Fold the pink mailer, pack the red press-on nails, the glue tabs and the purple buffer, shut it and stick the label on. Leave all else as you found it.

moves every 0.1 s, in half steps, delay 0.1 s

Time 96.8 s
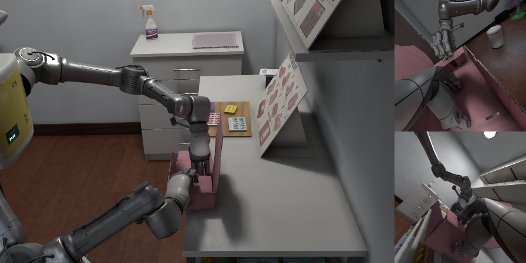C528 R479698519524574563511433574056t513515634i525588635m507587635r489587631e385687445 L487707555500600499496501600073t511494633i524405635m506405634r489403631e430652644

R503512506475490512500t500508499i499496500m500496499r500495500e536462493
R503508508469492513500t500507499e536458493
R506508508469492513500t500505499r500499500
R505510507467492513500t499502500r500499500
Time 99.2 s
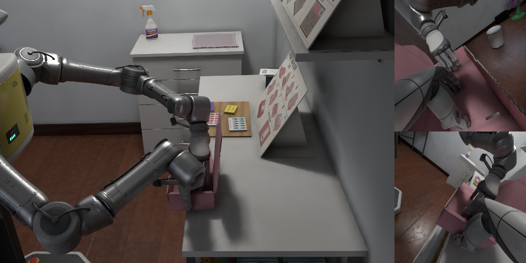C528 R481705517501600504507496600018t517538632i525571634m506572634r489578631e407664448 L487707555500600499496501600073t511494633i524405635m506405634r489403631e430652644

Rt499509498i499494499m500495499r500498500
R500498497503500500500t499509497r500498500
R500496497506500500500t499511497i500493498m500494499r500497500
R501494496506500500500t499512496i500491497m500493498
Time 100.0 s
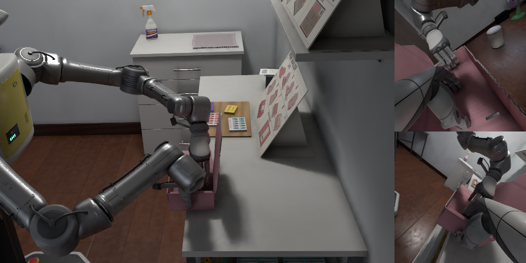C528 R481704516501600509507491599005t518544631i524565633m507566634r489571630e405665447 L487707555500600499496501600073t511494633i524405635m506405634r489403631e430652644

Rt498514495i499491498m500493498r500499500
Rt499516494i499490497m500492497r500499500
Rt499517493i499489496r500499500
Rt499519492i498488496m499491497r500498500
Rt499520491i498487495m499490496
R500500503494500500500t499521491r500498500
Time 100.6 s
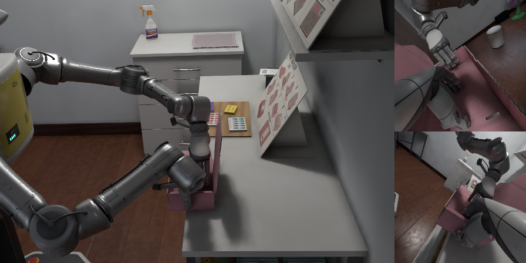C528 R481704516501599510507490599004t518544632i524564634m507565635r489569630e405665446 L487707555500600499496501600073t511494633i524405635m506405634r489403631e430652644

R500506506482502502500t499523490i499486495m500489496r500498500
R502512507470502503500t499524489i498485494m500489495r500498500
R500518508466500504500t499525488i498485494r500498500
R500520506472500504500t499527487i498485494m499489495r500498500
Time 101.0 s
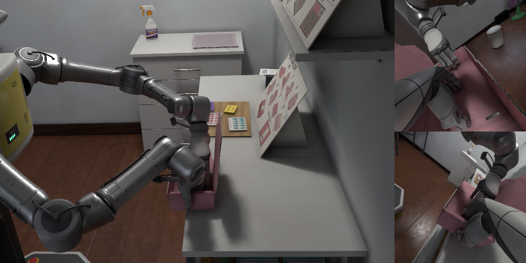C528 R481704516501600496507504600003t518543632i524563634m507564634r489566630e408662448 L487707555500600499496501600073t511494633i524405635m506405634r489403631e430652644

R500520503483500504500t500528486r500497500
R500518500493500502500t499517493i499492497m499494498r500499500
R500514497t500502499i499500500m500499500r500501500
R500510497t500500499i499501500m500501500r500502500
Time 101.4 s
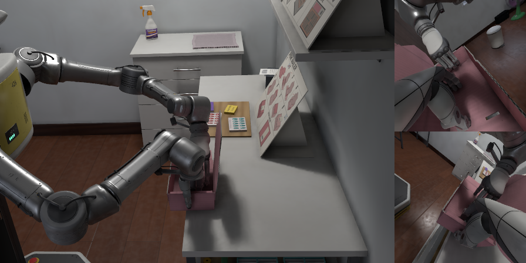C528 R481704517500599486507514599005t517541633i524562633m507563634r489565630e411659451 L487707555500600499496501600073t511494633i524405635m506405634r489403631e430652644

R500506497i500502500m501502500r500503500
R499500499t500501500i500501500
R499498499t500500501i500501500m500501500r500502500
R500490500501500499500t500498500i500502500m500502500r500502500
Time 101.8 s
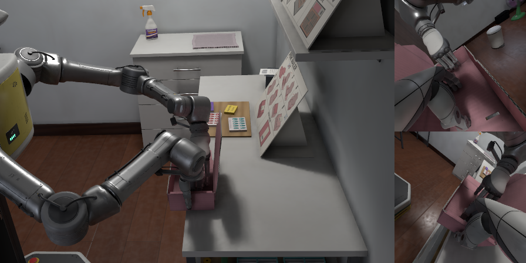C528 R481705517499599486507514599009t517540633i524565634m507566634r489568630e411660451 L487707555500600499496501600073t511494633i524405635m506405634r489403631e430652644

R499472501506498500500i500502500m500502500r500501500
R497458500508498500500r500499500
R497452500508498500500t499496501i500502501m500501501r500499500
R497452500511498500500t499495501i501502501m499501501r500501501
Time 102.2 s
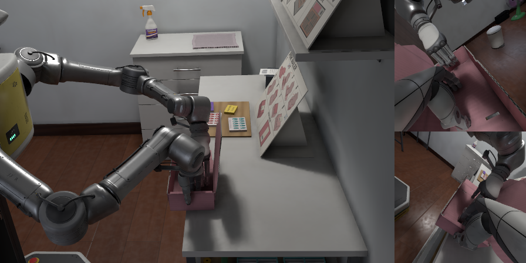C528 R481698517500600490506510599012t517539632i524567634m507568634r489568630e411658450 L487707555500600499496501600073t511494633i524405635m506405634r489403631e430652644

R497452500511498500500t499495502m499502501
R500458492510498501500t499496501i501501501
R499470480508496500500
R499486477507498501500
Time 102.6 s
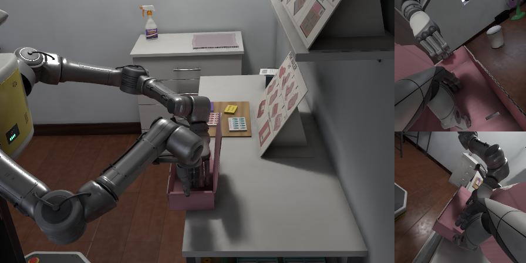C528 R480689516500600497505503600020t516533634i525569635m506569635r489570631e410655447 L487707555500600499496501600073t511494633i524405635m506405634r489403631e430652644

R499502486t500499500r500501500
R501512496
R501518501500500500500
R500518503
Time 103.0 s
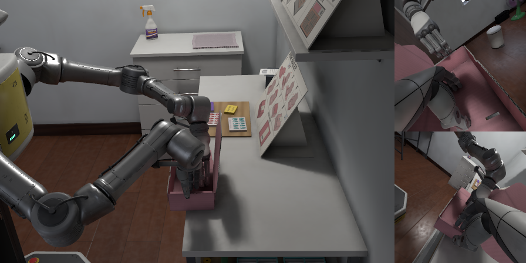C528 R480690513500600500504500600021t515532634i525569635m506570635r489570631e409655445 L487707555500600499496501600073t511494633i524405635m506405634r489403631e430652644

R499518501
R500520500i500501500
hold
Rm500503502
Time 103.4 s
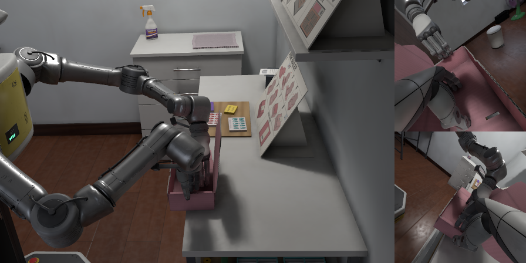C528 R480691514501600501504499600019t515532634i525568635m506567633r489570631e409657446 L487707555500600499496501600073t511494633i524405635m506404634r489403631e430652644

R500516497i500503501m500504503
Rm500505504
hold
Ri500503501m501506504
Rm501506505
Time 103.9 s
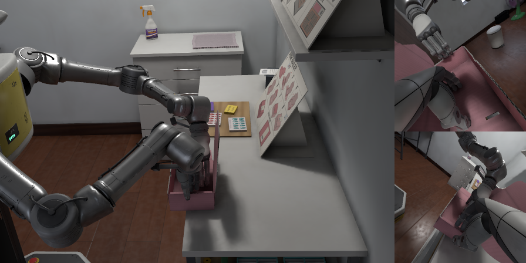C528 R480691514501600501504499600020t515532634i525570635m506567633r489570631e409657446 L487707555500600499496501600073t511494633i524405635m506404634r489403631e430652644

Rm501507505
Rm500508505
Ri500499499m500509505
Rm500509506
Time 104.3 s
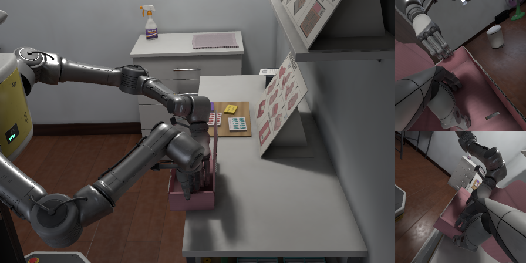C528 R480691514502600501504499600021t515532634i525571636m507567634r489570631e409657445 L487707555500600499496501600073t511494633i524405635m506404634r489403631e430652644

Rm500510506
Ri500499500
R499512499497504503500t499496500i500503500m500515505r500504500e501496499 L496510504t500491500i500508500m501506500r500510500
R500500500497510503500t499493500i500507500m500520505r500507500 L494480503t501475499i500516500m501510500
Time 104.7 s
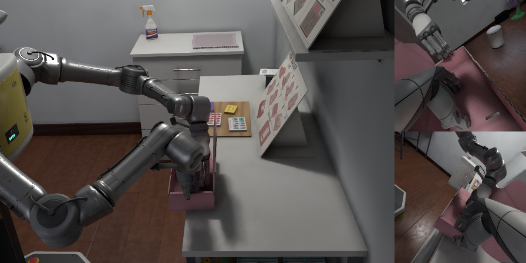C528 R480691514502600501504499600021t515532634i525570635m506567634r489571631e409657445 L487706555500600499496501600073t511494633i524405635m506404635r489403631e430652644

R500490506499516501500t498490500i500510500m500526504r500510500 L494450503500496503500t503459493i499525498m501516499
R498482514499520501500t498489500i500511500m500528502r500511500 L496428502493488505500t504457488i499527495m500518498r500505500
R495480523499522501500t498489500i500511500m500526499r500511500 L493434505489478509500t503466487i499524494m499519497r500507500
R497484527500518500500t498489500i500511501m500510498r500511500 L493452505489476509500t496519506i501493503m500497502r500502500
